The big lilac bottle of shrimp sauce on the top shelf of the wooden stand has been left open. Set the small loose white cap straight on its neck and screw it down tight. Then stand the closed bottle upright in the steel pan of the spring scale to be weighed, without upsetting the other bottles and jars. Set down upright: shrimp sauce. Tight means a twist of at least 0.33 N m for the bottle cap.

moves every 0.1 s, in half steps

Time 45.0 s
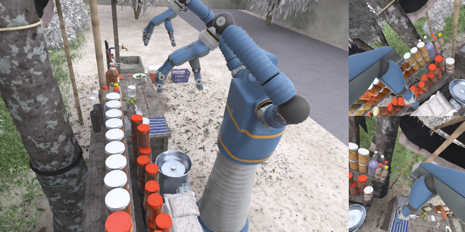C534 R481614632500600500400500494154t526483696i537667699m507668700r478668694e580590711 L512618486500600500600500506154t526517696i537333698m507332700r478331694e615607427

R505498504 L505496504
R503492503 L503492503
R503480503e489484490 L503478503e490480505
R503460503e488466492 L503460503e489462507
R505442504e491450490 L504440506e489446507
R507436504e489448488 L504436506e489442509
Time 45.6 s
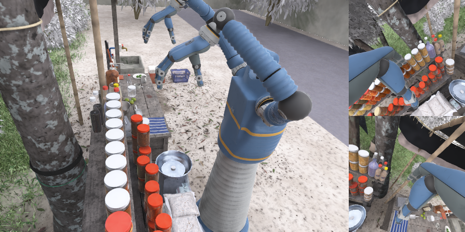C534 R481608632500600500400500494154t526483696i537667699m507668700r478668694e580585711 L511613486500600500600500506154t526517696i537333698m507332700r478331694e615602427

R504440506e489450488 L504438506e489444509
R502444505e489452490 L505444504e489448507
R502454505e487456494 L503452503e489452502
R503468503e488462498 L501466503e490462499
hold
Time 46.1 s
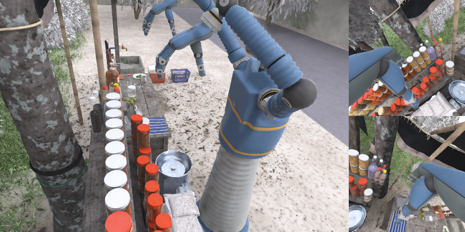C534 R481596632500600500400500494154t526483696i537667699m507668700r478668694e580574710 L512601486500600500600500506154t526517696i537333698m507332700r478331694e615590427

hold
L505498504
hold
hold
hold
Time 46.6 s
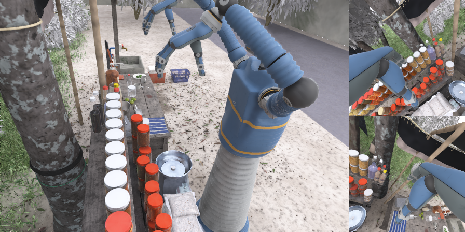C534 R481596632500600500400500494154t526483696i537667699m507668700r478668694e580573711 L511601486500600500600500506154t526517696i537333698m507332700r478331694e615590427

hold
Li501500500r500510501
Li503500500m502500500r500551496
Li504500500m503500500r502595458
Lm503500500r503582426
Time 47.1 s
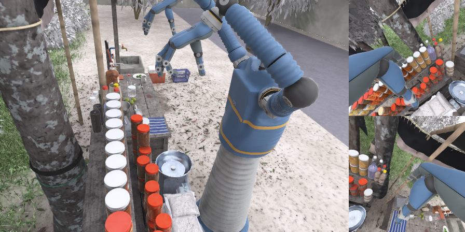C534 R481596632500600500400500494154t526483696i537667699m507668700r478668694e580572711 L511601486500600500600500506154t526517696i541333699m510332700r479416667e615590427

Lm502500500r503539425
Lr502507459
Lr501500487
Lr500501496
R504504506t500507502i500493501m500492500r500493500 L497498508t500493502i501511501m500508500
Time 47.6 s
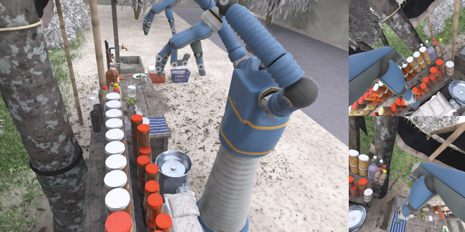C534 R481596632500600500400500494154t526483696i537666699m507667700r478668694e580572711 L512601486500600500600500506154t526517696i541334699m511333700r481435607e615589427

R506518506t500511502i500489501m500488500r500488500 L487504514t500488502i501516501m500512500
R509538510t500511501i500487500m500488500r500488500 L471512524i500513500m500512500
R514560515t500505500i500501500m500501500r500494500 L454522535500502500500t500488500i500511500m500512500
R518582521498500499500t500507501i500497501m500498500r500495500 L441528543t500490499i500512500m500512500
R521604524496500501500t500501500i500496500m500497500r500498500 L433530549t500490499i500512500m500512500
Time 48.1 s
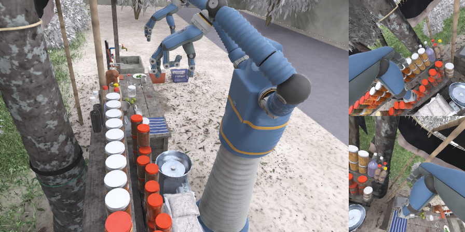C534 R483608634499600500400499494132t527498699i537654700m507656700r478653694e581576717 L502606492501600500600499505115t527497698i542359700m511354699r481436607e610588430

R524618527492502499500t500503500i500496500m500495500r500497500 L431530548499502502500t500489500i500512500m500512500
R526626528485502499500t500501499i500498499m500495500 L433530549t500487500i500512500m500512500
R528626529481504500500t500504500i500498500m500498500 L435530547501504504500t500488500i500512500m500512500
R531624527477504500500t500517501i500489501m500494500 L436528546t500489500i500512500m500512500
R531624527475506500500t499500500i500499500m500499500 L434530545501504504500t500489500i500511500m500512500
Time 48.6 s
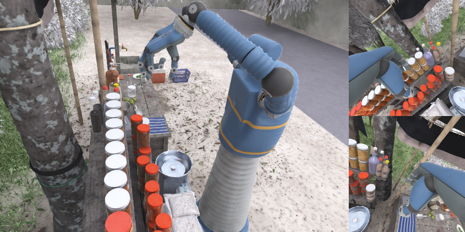C534 R488637639497599488400497497113t527508699i537645700m507649700r478651694e586591736 L486613502501600500600499503077t527479698i542378700m511374700r481436607e599586437

R531626526473506499500t500495499i500503499 L433530542t500490500i500505500m500511500
R531628526472506501500 L433532542t500490500i500503500m500505500
R532628524470506500500i500502500 L432532544501502504500t500501500i500502500
R532628524470506500500t500499500 L433532542501504504500t500491499i499507499m500506499r500499497
R533628522468506500500 L433530542t500496500i500501500m500502500r500499500
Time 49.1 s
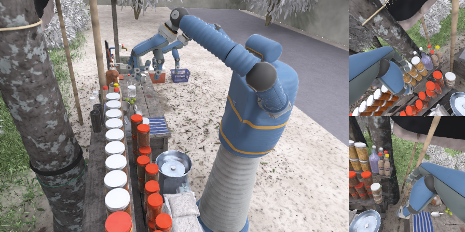C534 R494666643494594467400495503125t526500698i537650700m507650700r478651694e595614754 L470621512501600499600499500056t527467697i541387699m511385699r481435605e587586447

R535628522468506502500 L433530540501504503500t500490499i500503500m500505499r500500499
R538628519468506502500 L433530540t500501500i501497500m500498500r500500502
R538628519467508503500 L433530541501504504500
R538630517468508502500 L433530541
R539630516468508502500 L434532539501504504500
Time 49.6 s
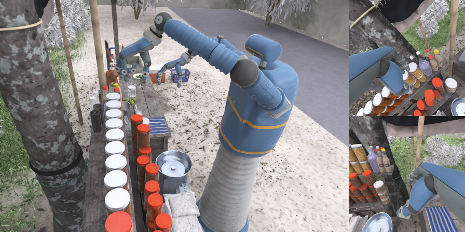C534 R501695647489582444401493510125t526499698i537650700m507650700r478651694e611641766 L453628522502600500600498497057t527467697i542384699m511383699r481435607e574588458

R539630516468508502500 L432530538
R537624515468508502500 L435528537501502504500
R534610512472508503500 L442526533
R530596510476508502500 L452522528501502504500
R526580509481506500500 L461518522
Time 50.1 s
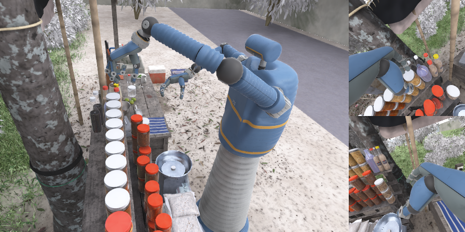C534 R507720649483567427402493516125t526499698i537650700m507650700r478651694e626656770 L439635531502600499600498495057t527467697i542384699m511383699r481435607e563592470

R521564505485504499500 L471512516
R518550502490504499500 L477510511
R515542501492504499500 L482508509501500504500
R515540501494504500500 L482508509
R514540503492502499500 L483508511501502503500
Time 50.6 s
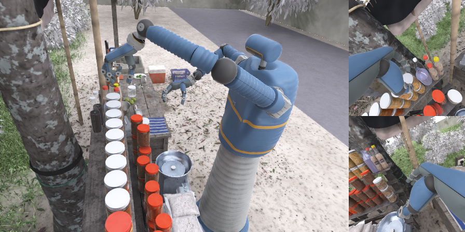C534 R511731650481560422402494520125t526499698i537650700m507650700r478651694e628658770 L433638534501600500600499495057t527467697i542384699m511383699r481435607e559594476

R516540503492502499500 L481508512
R516540503492502499500 L482508511
R516542501492502499500 L482510511
R517540500491502501500 L484510509499500502500
R517540500491502501500 L482510509
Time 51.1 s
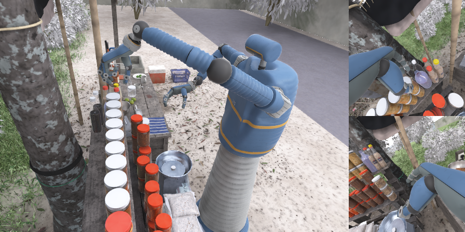C534 R514741650479553418402495521125t526499698i537650700m507650700r478651694e625658769 L428640537501600500600499494057t527467697i542384699m511383699r481435607e555597481

R517538500491502501500 L484510509499502502500
R517540500492502499500e455498491 L482510511
R521558501487502500500e441508488 L473518516
R527578503483504500500e415514482 L464524524
R535598502478504501500e397530473 L457530527501502503500
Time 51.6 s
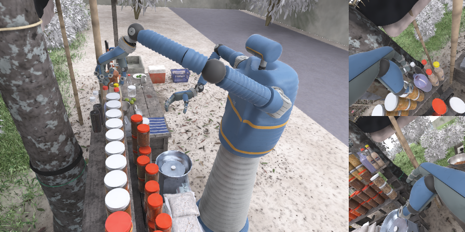C534 R518754651476544413403496524125t526499698i537650700m507650700r478651694e616659768 L421645541501600500600499493057t527467697i542384699m511383699r481435607e551601490

R540610501478506501500e380542463 L457532527
R542616500479504499500e381564453 L461530522
R542612500481504500500 L473524516
R539600498484502499500 L487512508499500504500
R532584498490502499500 L499504502
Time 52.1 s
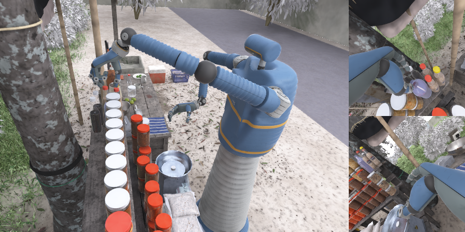C534 R526778651473528408404499528125t526499698i537650700m507650700r478651694e592673758 L412651546501600500600499492057t527467697i542384699m511383699r481435607e545607502

R526566498494502498500
R520546498496502499500
R513530498
hold
hold
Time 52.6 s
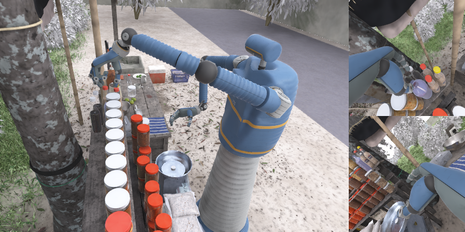C534 R529787651472525407404500529125t526499698i537650700m507650700r478651694e586682752 L413651546500600500600500492057t527467697i542384699m511383699r481435607e545607502

hold
hold
L510498495
hold
hold
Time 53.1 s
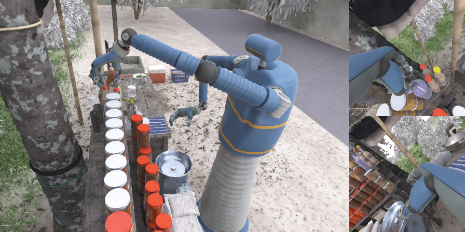C534 R529787651472526407404500529125t526499698i537650700m507650700r478651694e586682753 L412651546500600500600500492057t527467697i542384699m511383699r481435607e545607502

hold
hold
R503496497
hold
hold
hold
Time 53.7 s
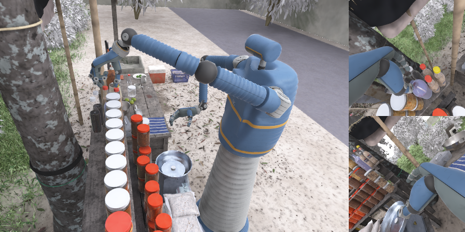C534 R529787651472526407404500529125t526499698i537650700m507650700r478651694e586682753 L412651547500600500600500492057t527467697i542384699m511383699r481435607e545607502

L511506493
L513520494t500497501i500503501m500503501
L515538493t500496501m500504501
L517550493t500496500i500505500m500505500
L516554491t500495500i500506500m500506500
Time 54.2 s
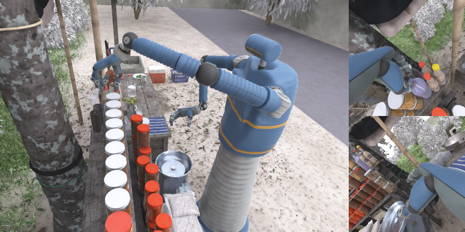C534 R529787651472526407404500529125t526499698i537650700m507650700r478651694e586682753 L414657546500600499600500492050t527463698i542387700m511387700r481435607e546608496

L513552494t500495500
L510542497t499500500i500501500m500501500
L507534498t500495499i499504499m500503499r500500498
L505524498t500498500i500501500m501501500r501500500
L506516496t500499500
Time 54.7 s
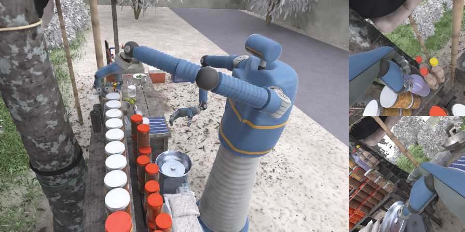C534 R529787651472526407404500529125t526499698i537650700m507650700r478651694e586682753 L415666546500600500600500492039t527458698i542393700m511392699r481435606e546611491

L506508496i500499500
hold
hold
Lt500496500i500504500m500505500
Lt500495500m500506500
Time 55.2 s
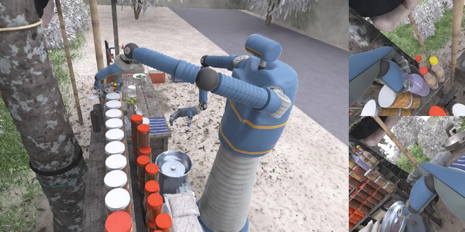C534 R529787651472526407404500529125t526499698i537650700m507650700r478651694e586682753 L415668546500600500600500492040t527458698i542393700m512392700r482435607e545611490

Li500505500m500506500
Lt500496500i500505500m500506500
Lt499496500i500505500m500506500
Lt500501500i500505500m500506500
Li500505500m500506500
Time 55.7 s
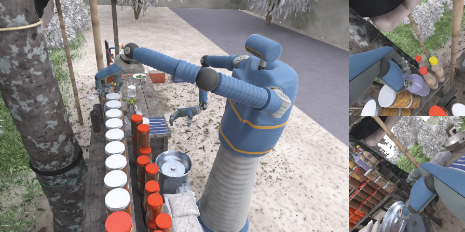C534 R529787651472526407404500528125t526499698i537650700m507650700r478651694e586682753 L415668546500600500600500492025t526454698i542402700m512404700r482435607e545611490

Li500505500m500506500
Li500505500m500500499
Lt500493499i500502499m499504498r499500499
Lt501480495i498507497m499510495r499500496
Lt502469491i497513495m499516493r500500495
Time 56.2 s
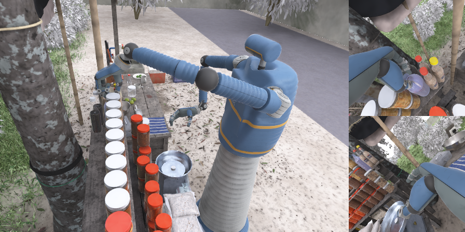C534 R529787651472526407404500529125t526499698i537650700m507650700r478651694e586682753 L414668546500600500600500492021t527453698i542405700m511406700r481435605e545611490

L508496496t503466489i497516494m499518492r500500495
Li497517494r500500495
Lr500500495
Lr500499496
Lr500499496
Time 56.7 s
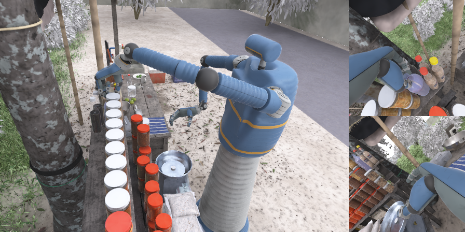C534 R529787651472526407404500529125t526499698i537650700m507650700r478651694e586682753 L414668546500600500600500492019t527451698i542406699m512407700r481435597e546611490

Lr500499496
L508496496r500499496
L508490496
L508482496r500498498
L506470496
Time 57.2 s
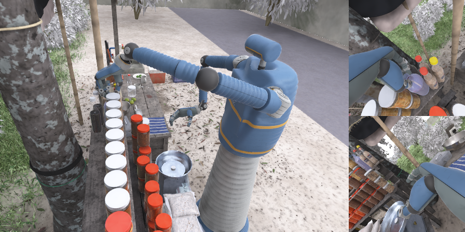C534 R529787651472526407404500529125t526499698i537650700m507650700r478651694e586682753 L414668546500600500600500492019t527452698i542406699m511407700r481433591e546611490

L505454498
L507434498
L509420499
L513402500
L515394499499500504500
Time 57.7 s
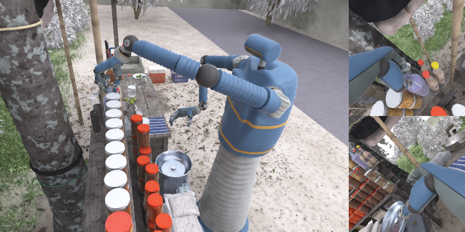C534 R529787651472526407404500529125t526499698i537650700m507650700r478651694e586681753 L415657546500600500600500492019t527452698i542406700m512407700r481431591e546607494

L519384500498500506500
L522384499497500508500
R503496497 L523388501497500508500
L523396500
L525412502498500506500
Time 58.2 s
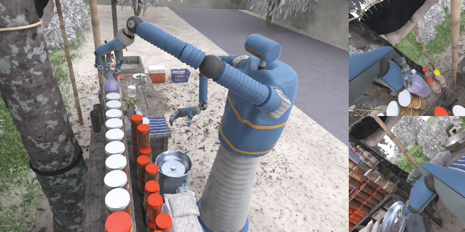C534 R529786651472526407404500529125t526499698i537650700m507650700r478651694e586681753 L417635546496600499600504491019t527452698i542406700m512407700r481431591e550598500

L527428503
L528446503
L527462501
L522476499501500503500
hold
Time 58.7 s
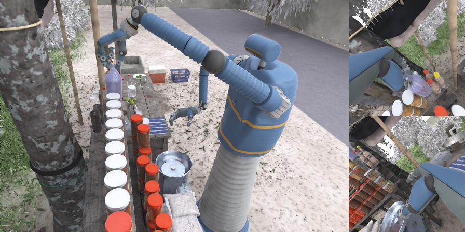C534 R529786651472526407404500528125t526499698i537650700m507650700r478651694e586681753 L421623548494600498599506491019t527452698i542406700m512407700r481431591e553593501

hold
hold
hold
hold
hold
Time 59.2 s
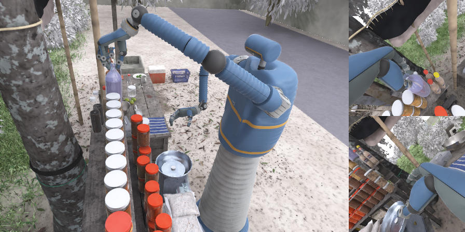C534 R529786651472526407404500529125t526499698i537650700m507650700r478651694e586681753 L421623548493600498599506491019t527452698i542406700m512407700r481431591e553593500

L512488496
L513488492
L516486491
hold
hold
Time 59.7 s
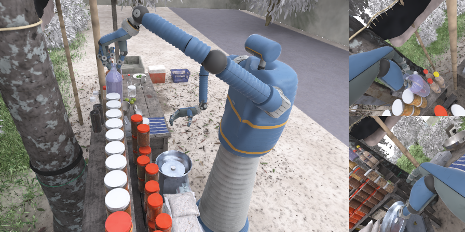C534 R529786651472526407404500529125t526499698i537650700m507650700r478651694e586681753 L422623547493600498599507491019t527452698i542406700m512407700r481431591e553593498

hold
hold
L518490502
L530488504
L550486509
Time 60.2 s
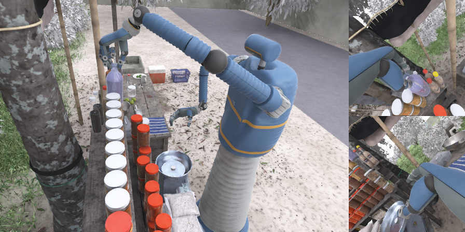C534 R529787651472526407404500528125t526499698i537650700m507650700r478651694e586681753 L423623548493600498599506491019t527452698i542406700m512407700r481431591e554592496

L566484512
L586484519
L599484526501502498500
L614486533501504496500
L620488539500504494500
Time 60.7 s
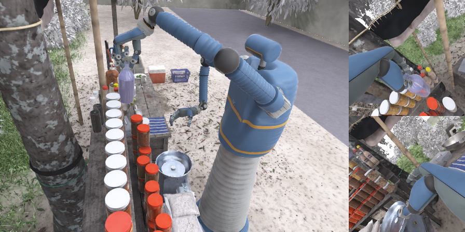C534 R529786651472526407404500528125t526499698i537650700m507650700r478651694e586681753 L441622553492600498599508491019t527452698i542406700m512407700r481431591e563585482

L625492543501506492500
L626494545
L626498545501506492500
L624502545501506492500
L624508547501506492500
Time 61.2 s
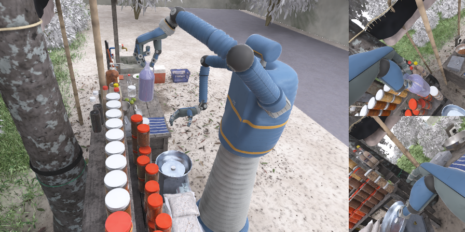C534 R529786651473526407404500528125t526499698i537650700m507650700r478651694e586681753 L466623563493600498599506488019t527452698i542406700m512407700r481431591e573578473

L620516550501506492500
L617528553501506492500e513486505
L611538553501506492500e508488509
L604550555e500492513
L595560556500506494500e492498518
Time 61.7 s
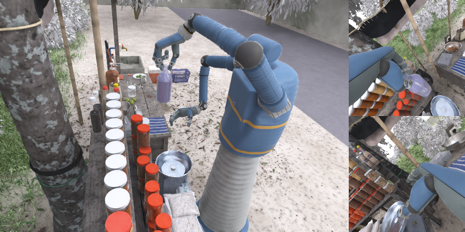C534 R529786651472526407404500528125t526499698i537650700m507650700r478651694e586681753 L494632576496600499599504484019t527452698i542406700m512407700r481431591e579574471

L586572557500506494500e483502524
L577582554e477504530
L567590552502504494500e471508536
L556598553502504494500e464512543
L546602550e460516550
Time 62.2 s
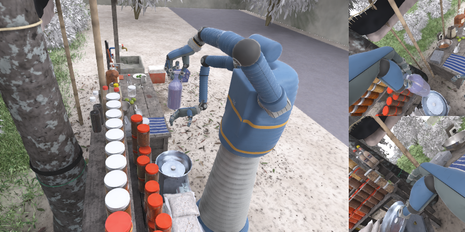C534 R529786651472526407404500528125t526499698i537650700m507650700r478651694e586681753 L511653589498600499598502481019t527452698i542406700m512407700r481431591e577574476

L538606549e455518557
L532608547
L527612545
L523612544
L522612541
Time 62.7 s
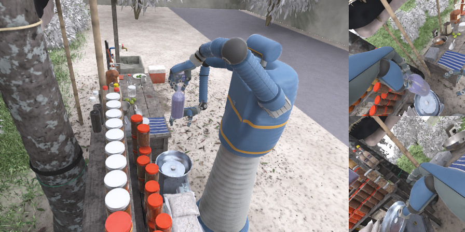C534 R529786651472526407404500529125t526499698i537650700m507650700r478651694e586681753 L517680601500600499598500480019t527452698i542406700m512407700r481431591e568577489

L519612543
L517612542t502467489r500499499
L517612542e441560579
L515614541e441568579
L514614541
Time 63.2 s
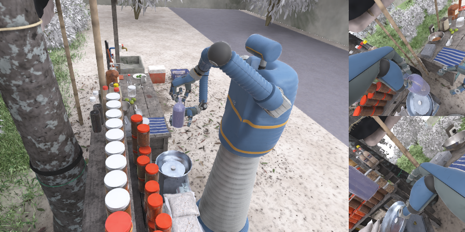C534 R529786651472526407404500529125t526499698i537650700m507650700r478651694e586681753 L520708611500600499598500480019t527452698i542406700m512407700r481431590e556587506

L512614540502500501500
L510614539
L508614539
L506612538e458594572
L505608535
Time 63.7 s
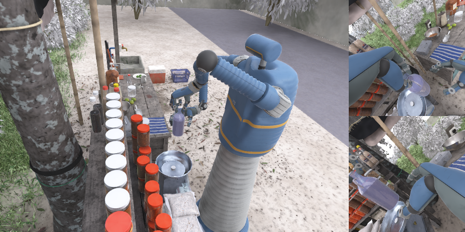C534 R529786651472526407404500529125t526499698i537650700m507650700r478651694e586681753 L522733620500600499598499480019t527452698i542406700m512407700r481430590e547603524

L504596531
L504582525
L502564520
L501548515
L501530509
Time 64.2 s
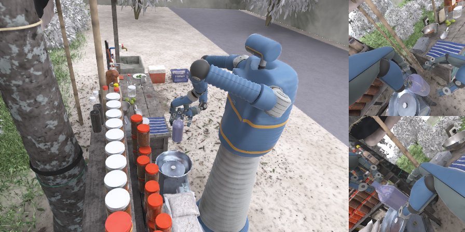C534 R529786651472526407404500529125t526499698i537650700m507650700r478651694e586681753 L522756627500600499598500480019t527452698i542406700m512407700r481430590e542619535

L501514504
L500502500
L501494498
hold
hold
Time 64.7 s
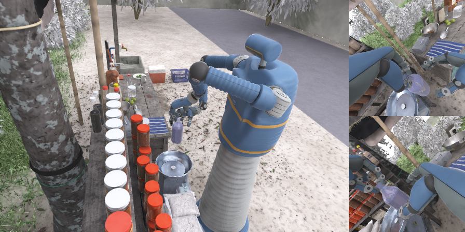C534 R529786651472526407404500529125t526499698i537650700m507650700r478651694e586681753 L522759628500600500598500480019t527452698i542406700m512407700r481430590e542622537

hold
hold
L501490496
L499490497
hold
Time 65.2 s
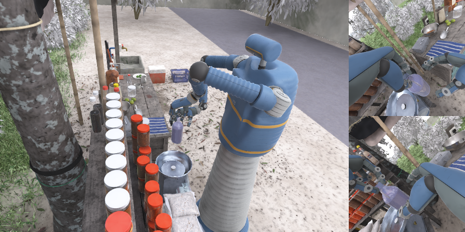C534 R529786651472526407404500529125t526499698i537650700m507650700r478651694e586681753 L522759628500600500598500480019t527452698i542406700m512407700r481430590e542622536

hold
hold
hold
R500496487
R495498473t500504500i500496500m500496500r500496500
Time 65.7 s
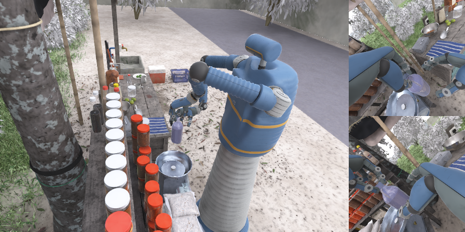C534 R529786651472526407404500529125t526499698i537650700m507650700r478651694e585682752 L521759628500600500598500480019t527452698i542406700m512407700r481430590e542622536

R487498451t500511500i500489500m500489500r500489500
R483500437t500508501i500496501m500498500r500494500e469522474
R480500430t500501500i500499500m500498500e466526469
R479500427t500502500i500499500m500499500r500497500e465526467
R482498435t500515500i500490500m500493500
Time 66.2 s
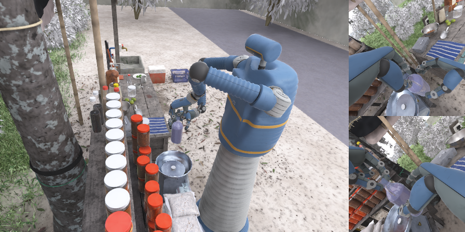C534 R524787638473526407404500528110t527507698i537643700m507643700r478643694e579686747 L521759628500600500598500480019t527452698i542406700m512407700r481430590e542622536

R485496444t500501500i500499500m500497500
R492498461t500503500i500499500m500498500
R494496475t500495499
R500498487
R502496494
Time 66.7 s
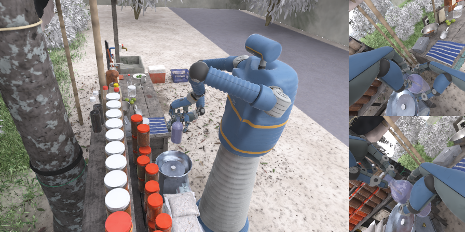C534 R521787630472526407404500529103t526511698i537639700m507640700r478640694e575689742 L521759628499600500598501480019t526452698i541406700m512407700r481430590e542622537

hold
Rt500506500i500498499m500496500r500496500
Ri500497499m500495500r500495500
Rt500506500i500496500m500495500r500495500
Rt500499500i500494500m500495500r500495500
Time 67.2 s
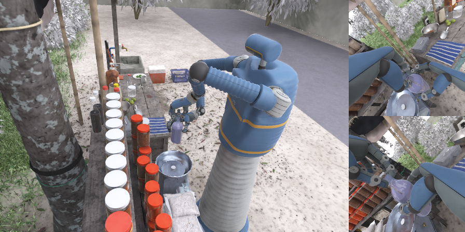C534 R522787630472526407404500528095t526515698i537636699m507635700r478635694e574689742 L521759628499600500598501480019t526452698i541406700m512407700r481430590e542622537

Rt500498500i500494500m500495500r500495500
Ri500495500m500495500r500495500
Ri500495500m500495500r500495500
Ri500495500m500499500r500495500
Ri500499500m500501500r500495500
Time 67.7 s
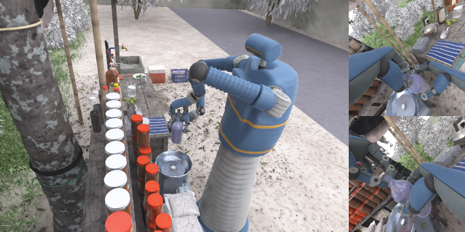C534 R521787630472526407404500528091t526512698i537628700m507629700r478627694e575689742 L522759628500600500598500480019t526452698i541406700m512407700r481430590e542622537

Rt501515500i500495500m500497499
Rt501529499i500488499m500492499r500497500
Rt502538496i500482498m500489498r500495499
Ri500481498
Rt501537495i500480497m500488498
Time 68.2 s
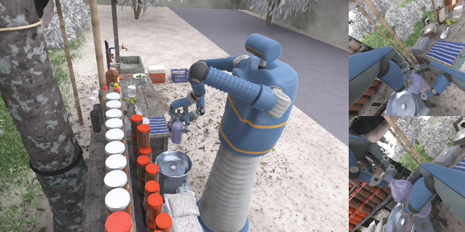C534 R522787630472526407404500528086t527515698i537627700m507628699r478626694e574689742 L521759628500600500598500480019t526451698i541406700m512407700r481430590e542622537

hold
hold
L503496497t501483495i499509497m499509496
Lt500499500i500501500m500501500
Lt500501500i500498500m500499500
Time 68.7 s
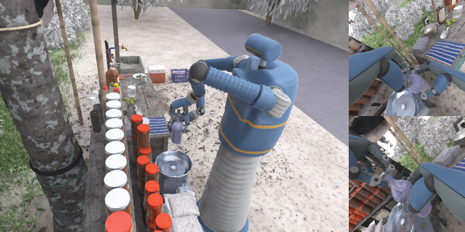C534 R522788630472526407404500528084t526517698i537626699m507627699r478626693e574689742 L521760628500600500598500480020t526452698i542406700m511407700r481430590e542622537

Lt500503500i499497500m500497500
Ri500482498r500494500 Lt500503500i500496500m500496500
Lt500507500i500491500m500488500r500502504
Rt506532496 Lt500508499i500490500m500488499r500502508
Lt500504500r500502508
